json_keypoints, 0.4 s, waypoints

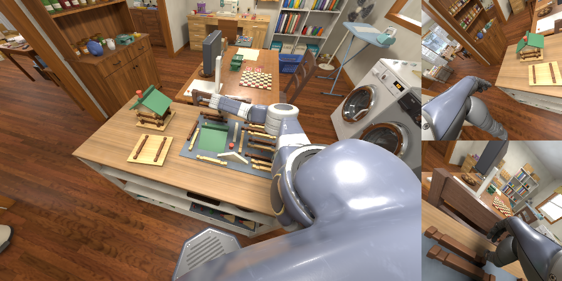R 698 -431 74, 18 -19 -97, 67 -69 26, 24, tips 15 27 125, 24 66 125, 6 66 125, -10 40 66, -22 39 60. L 465 305 427, 0 0 -100, -100 0 0, 96, tips 15 12 123, 21 -106 124, 4 -106 125, -13 -107 122, -28 -104 102. Base. Head -28 51. Camera 101 -36 647, 55 -30 -78, -47 -88 0
{"right": {"points": [676.8, -408.4, 190.2, 683.5, -416.1, 68.6, 712.7, -446.3, 80.0], "thumb": [15.1, 27.4, 124.6], "index": [23.7, 66.0, 125.0], "middle": [6.0, 65.9, 125.5], "ring": [-9.7, 40.0, 66.1], "little": [-21.5, 39.3, 59.6]}, "left": {"points": [465.4, 305.4, 547.3, 407.2, 305.3, 427.5, 523.2, 305.3, 427.2], "thumb": [15.1, 12.0, 123.1], "index": [21.1, -105.7, 124.2], "middle": [4.0, -106.2, 125.3], "ring": [-12.5, -106.9, 121.6], "little": [-28.1, -104.4, 102.2]}, "base": [0.0, 0.0, 0.000], "head": [-0.493, 0.895]}

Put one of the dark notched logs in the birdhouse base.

{"right": {"points": [677.4, -408.5, 187.7, 684.1, -416.1, 66.1, 713.3, -446.3, 77.4], "thumb": [15.1, 27.5, 124.6], "middle": [6.1, 66.0, 125.5], "ring": [-9.8, 40.0, 66.2], "little": [-21.3, 38.7, 59.9]}, "left": {"points": [465.5, 305.4, 547.4, 407.3, 305.2, 427.5, 523.3, 305.2, 427.3]}, "base": [-0.1, 0.1, 0.000], "head": [-0.491, 0.893]}
